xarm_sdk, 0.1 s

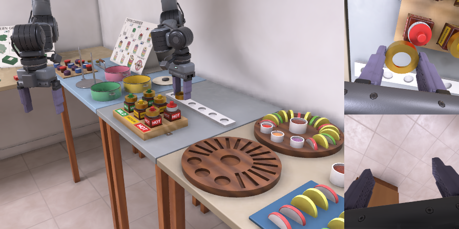R 546 -275 195, 5 0 -100, 50 87 2, 94. L 431 198 131, 0 0 -100, -94 -33 0, 50. Base. Camera 1512 -165 573, -87 26 -42, 30 95 -3
right.set_servo_cartesian([545.6, -275.1, 195.0, 178.6, 2.5, 150.2])
right.set_gripper_position(850)
left.set_servo_cartesian([430.6, 197.9, 131.2, -180.0, 0.2, -70.6])
left.set_gripper_position(448)
base.move(0.0, 0.0, 0.0)

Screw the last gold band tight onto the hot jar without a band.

right.set_servo_cartesian([546.1, -275.2, 195.4, 178.6, 2.6, 150.2])
left.set_servo_cartesian([422.4, 181.4, 137.2, -180.0, 0.2, -44.1])
left.set_gripper_position(358)
base.move(0.0, 0.1, 0.0)
